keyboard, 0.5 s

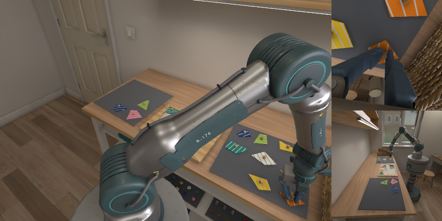R 478 715 375, 15 99 -6, 89 -16 -42, 12. Base. Camera 1580, 0 62 78, 100 1 0

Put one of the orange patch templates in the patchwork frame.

> a9 r30 w8 q5 x2
